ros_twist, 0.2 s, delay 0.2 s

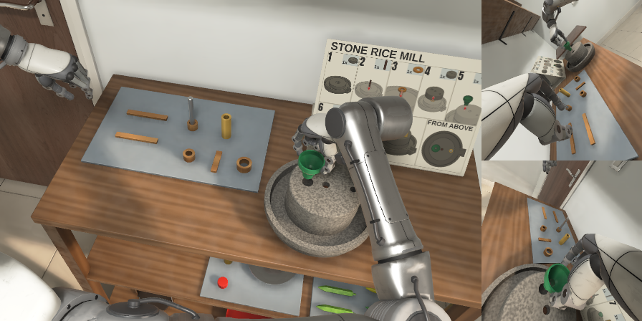R 599 -385 194, 1 1 -100, 51 86 1, 35, tips 13 15 134, 16 83 135, 7 48 68, -11 46 60. L 592 171 219, 26 -16 -95, -21 95 -22, 18, tips 15 -26 134, 17 -75 135, 7 -47 80, -11 -44 72. Camera -24 -406 934, 60 17 -78, 30 -95 2

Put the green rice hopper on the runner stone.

right_twist: {linear: {x: -0.003, y: 0.000, z: -0.003}, angular: {x: -0.03, y: 0.00, z: 0.00}}
right_gripper: {position: 0.019}
right_thumb: {thumb_x: 0.000, thumb_y: 0.000, thumb_z: 0.000}
right_index: {index_x: 0.000, index_y: 0.000, index_z: 0.000}
right_middle: {middle_x: 0.000, middle_y: 0.000, middle_z: 0.000}
right_ring: {ring_x: 0.000, ring_y: 0.000, ring_z: 0.000}
left_twist: {linear: {x: 0.000, y: -0.001, z: 0.000}, angular: {x: 0.00, y: 0.00, z: 0.00}}
left_gripper: {position: 0.019}
left_thumb: {thumb_x: 0.000, thumb_y: 0.000, thumb_z: 0.000}
left_index: {index_x: 0.000, index_y: 0.000, index_z: 0.000}
left_middle: {middle_x: 0.000, middle_y: 0.000, middle_z: 0.000}
left_ring: {ring_x: 0.000, ring_y: 0.000, ring_z: 0.000}
